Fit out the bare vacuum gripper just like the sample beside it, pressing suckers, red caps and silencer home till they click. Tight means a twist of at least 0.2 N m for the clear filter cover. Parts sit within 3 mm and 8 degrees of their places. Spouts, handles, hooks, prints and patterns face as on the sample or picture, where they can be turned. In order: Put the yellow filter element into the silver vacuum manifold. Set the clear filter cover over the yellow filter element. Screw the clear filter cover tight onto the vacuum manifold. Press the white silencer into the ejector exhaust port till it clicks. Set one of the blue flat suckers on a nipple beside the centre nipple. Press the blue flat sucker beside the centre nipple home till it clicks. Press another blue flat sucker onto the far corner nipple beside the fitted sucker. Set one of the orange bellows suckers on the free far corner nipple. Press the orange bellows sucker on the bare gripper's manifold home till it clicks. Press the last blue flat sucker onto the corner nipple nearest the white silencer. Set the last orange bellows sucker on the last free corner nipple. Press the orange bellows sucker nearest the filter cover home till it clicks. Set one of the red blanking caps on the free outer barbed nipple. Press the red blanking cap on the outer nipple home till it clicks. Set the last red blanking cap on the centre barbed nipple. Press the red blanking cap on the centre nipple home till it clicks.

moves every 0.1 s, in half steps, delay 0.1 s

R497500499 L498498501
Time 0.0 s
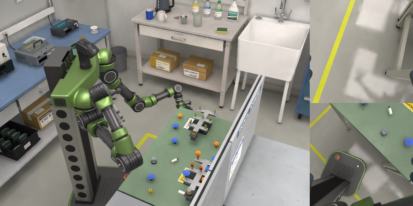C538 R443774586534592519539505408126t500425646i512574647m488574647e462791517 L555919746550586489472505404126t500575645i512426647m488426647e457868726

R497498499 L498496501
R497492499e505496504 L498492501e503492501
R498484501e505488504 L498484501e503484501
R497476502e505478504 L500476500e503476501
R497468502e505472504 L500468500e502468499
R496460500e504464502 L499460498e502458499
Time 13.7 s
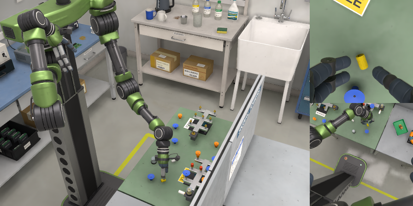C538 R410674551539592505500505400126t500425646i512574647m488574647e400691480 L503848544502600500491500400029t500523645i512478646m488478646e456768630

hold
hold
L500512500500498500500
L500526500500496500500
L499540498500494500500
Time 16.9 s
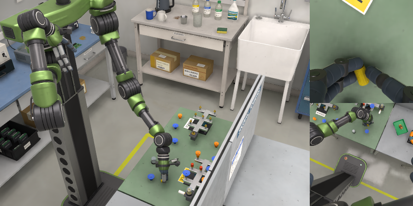C538 R409674551539592505500505400126t500425646i512574647m488574647e400691480 L503859543502600500496500400006t500514645i512493646m488488647e458765625

hold
Li500502499m500507498
hold
hold
L500480514498506494500t500495498
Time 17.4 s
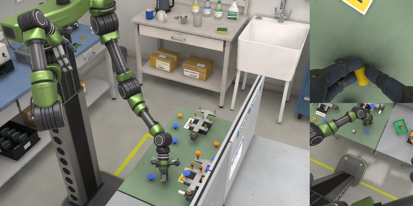C538 R409674551539592505500505400126t500425646i512574647m488574647e400691480 L503859543502600500496500400005t500513645i512494646m488488647e458765625

L499464529497514483500m500508497
L500452559494526468500i500502499
L498450584490536454500i500503499
L499454600489544441500t500494498m500509496
L500458604487550435500
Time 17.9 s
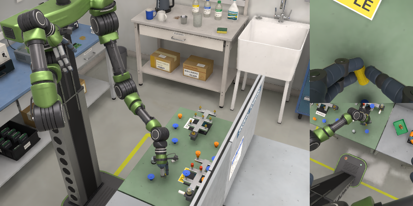C538 R410674550539592505500505400126t500425646i512574647m488574647e400691480 L504853550516599496484499401005t500513645i512494645m488488647e450773638

L501464603488554432500
L502468600487554430500
L504474599487554430500
L502480600487554430500
L504488604487554430500
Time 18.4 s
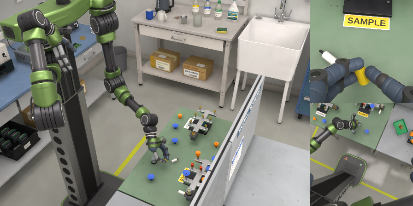C538 R409674551539592505500505400126t500425646i512574647m488574647e401692480 L505844571556578472448507415004t500513645i512495645m488488647e428781670

L503498607487554430500
L505518601487550435500
L504536589488546439500
L504550563490536450500
L503552538492528460500
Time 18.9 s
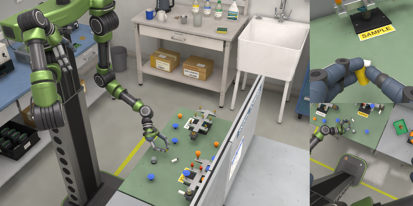C538 R409674551539592505500505400126t500425646i512574647m488574647e401692480 L506846589569549446429527435004t500513645i512495645m488488647e416780678

L502538518
L501520509497508488500
Li500501500
hold
hold
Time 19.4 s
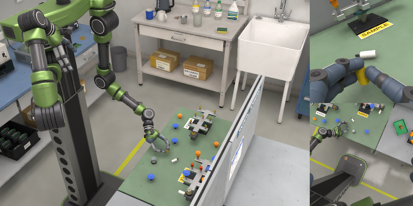C538 R410674551539592505500505400126t500425646i512574647m488574647e401692480 L506852593569534436427537442004t500513645i512495645m488488647e417780675

hold
L498504501
L498510501
L498514501
L499516503
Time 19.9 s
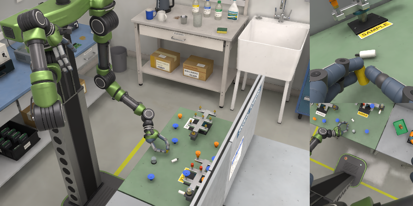C538 R409674551539592505500505400126t500425646i512574647m488574647e401692480 L506853593569534436427537442005t500513645i512494646m488488647e418780675

L499516503
L499516503
L499516503
L499514503
L499510503
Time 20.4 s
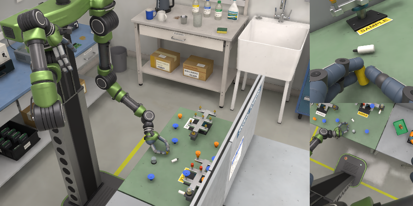C538 R409674551539592505500505400126t500425646i512574647m488574647e401692480 L506857593569534436427537442005t500513645i512494646m488488647e420781673

hold
hold
hold
hold
L499500503m500510496
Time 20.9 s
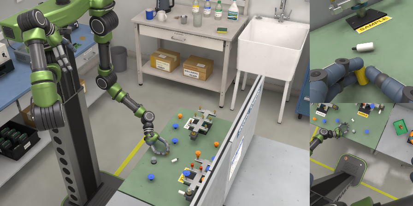C538 R409674551539592505500505400126t500425646i512574647m488574647e401692480 L506857593569534436428537442005t500513645i512494646m488488647e420781673

hold
L499500503
hold
Lt500495498m500509496
Lt500498500i500501500m500504499
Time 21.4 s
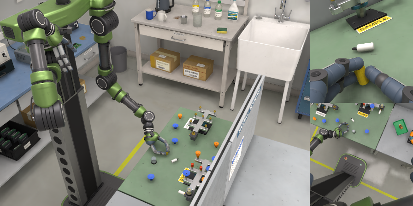C538 R409674551539592505500505400126t500425646i512574647m488574647e401692480 L506857593569534436427537442005t500513645i512494646m488488647e420781673

Lt500501500i500499500m500499500
Lt500502500i500498500m500498500
Lt500503500i500496500m500497500
Lt500504500i500495500m500496500
Lt500511500i500484500m500490500
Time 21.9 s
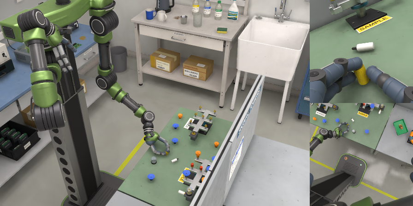C538 R409674551539592505500505400126t500425646i512574647m488574647e401692480 L506857594569534436427537442011t500516645i512491646m488485647e420781673

Lt500510500i500482500m500489499
Li500486501m500491500
hold
Lm500498500
L494490506t500501500
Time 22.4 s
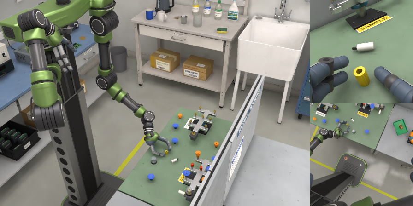C538 R409674551539592505500505400126t500425646i512574647m488574647e401692480 L506857594569534436427537442034t500526645i512475647m488475647e420781673

L489478509
L484462515
L481454519
L481452519
L485458517500500500500
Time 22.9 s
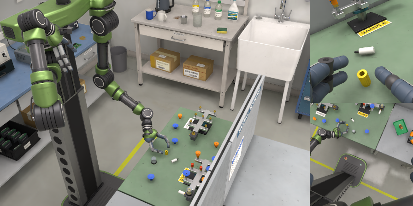C538 R409674551539592505500505400126t500425646i512574647m488574647e401692480 L504852596569534436427537442035t500527645i512474647m488474646e415780676

L489472512
L494484506
L498494504
hold
hold
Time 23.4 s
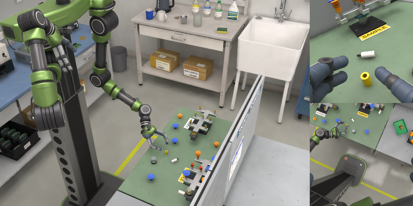C538 R409674551539592505500505400126t500425646i512574647m488574647e401692480 L502847597569534436427537442035t500527645i512474647m488474646e410779678

hold
L502496499507494519500t500499500i500501500m500501500
L503494498513486539500t500496499i500504499m500503499
L507490496518480555500t500497500i500503500m500503500
L507492496520476561500m500502500
L508492495520476561500
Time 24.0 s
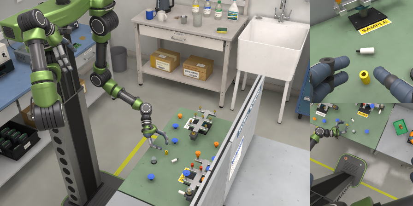C538 R409674551539592505500505400126t500425646i512574647m488574647e401692480 L503847597565549442425528440031t500524645i512477646m488476646e411779678

L508494495521476563500t500498500i500502500m500501500
L510494496521476563500t500500501i500501500
L510496496520478561500t500500501i500500499
L506498498513484544500t500501500i500499500
hold
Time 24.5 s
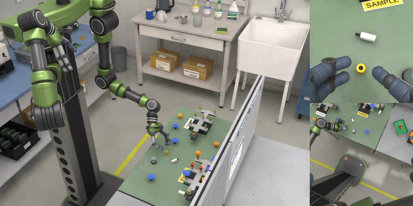C538 R409674551539592505500505400126t500425646i512574647m488574647e401692480 L504847595545580460429505430028t500523646i512478647m488477646e420781674

L499500503504496510500
hold
hold
hold
L502512499
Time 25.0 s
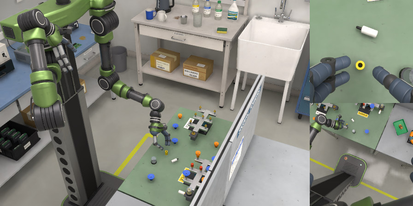C538 R409674551539592505500505400126t500425646i512574647m488574647e400692480 L504847595537586465431500427029t500524645i512477647m488477646e423781672

L505526497
L507542493
L507548493
L507544496
L505534497
